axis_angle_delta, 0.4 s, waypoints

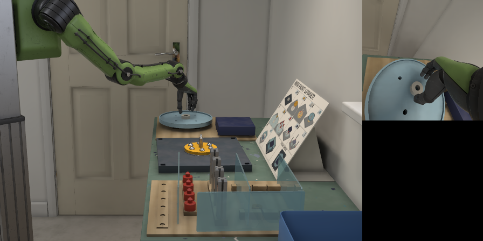R 707 -82 80, 0 0 -100, 99 16 0, 55, tips 15 12 125, 23 81 126, 6 82 126, -10 40 66. Base. Camera -723 -1724 627, 63 73 -27, 76 -65 1

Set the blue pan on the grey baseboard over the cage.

position: -0.1 -0.1 -2.8; rotation: 0.01 -1.00 -0.10 0.4; gripper: 5.5; thumb: 0.0 0.1 0.0; index: 0.0 0.0 0.0; middle: 0.0 -0.1 0.0; ring: 0.0 0.0 0.0
base: 0.0 0.0 0.0
